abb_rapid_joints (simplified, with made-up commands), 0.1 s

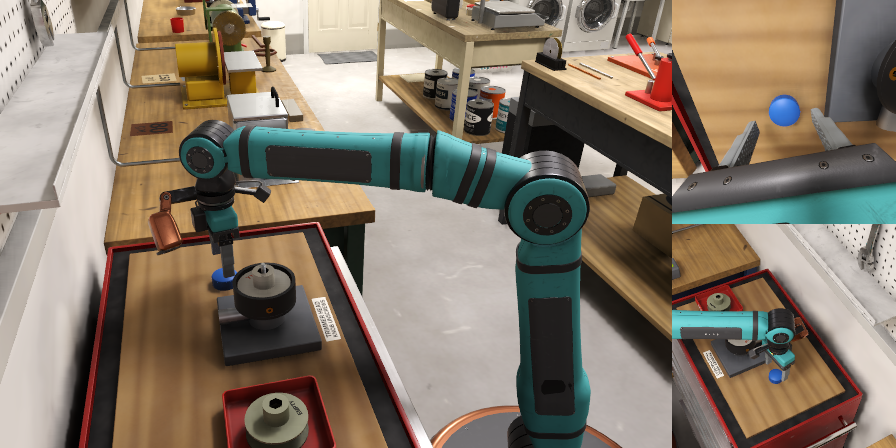R joints 47 6 86 0 88 -36, 506 -484 68, 0 0 -100, 19 98 0, 73. Camera 865 382 687, -50 -70 -51, -81 58 1
MoveAbsJ [47.4,5.8,86.0,0.1,88.1,-36.3], v10, fine, tool0;
g_MoveTo 73.1;

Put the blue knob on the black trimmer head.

MoveAbsJ [47.4,5.8,87.0,0.1,87.2,-36.2], v40, fine, tool0;
